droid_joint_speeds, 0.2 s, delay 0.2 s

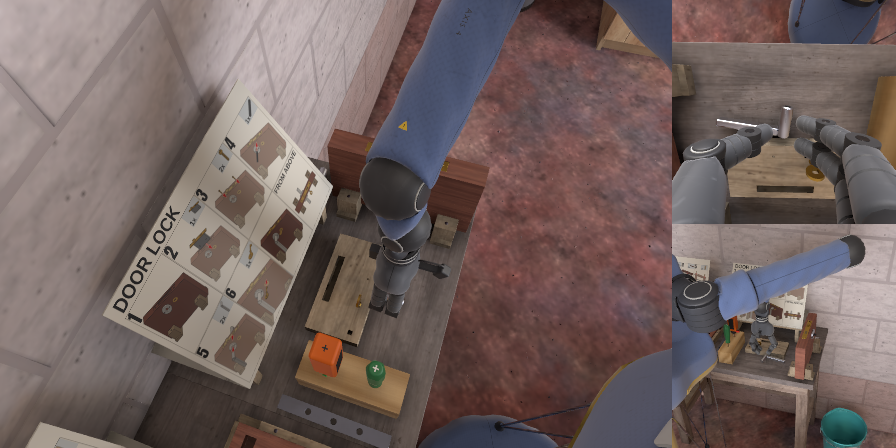R joints 101 31 -127 132 -60 -13 79, 505 -138 866, 1 -1 -100, -27 96 -1, 27, tips 0 -26 177, 15 24 178, -15 24 178. Torso joints 762. Base. Camera 355 164 1769, 32 -34 -89, -79 -62 -5

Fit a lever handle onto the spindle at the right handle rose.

[-0.22, 0.07, 0.15, -0.06, -0.14, -0.10, -0.06, 0.82, 0.000, 0.000, 0.000, 0.000, 0.000, 0.000, 0.000, 0.000, 0.000, 0.004, 0.000, 0.000, 0.00]
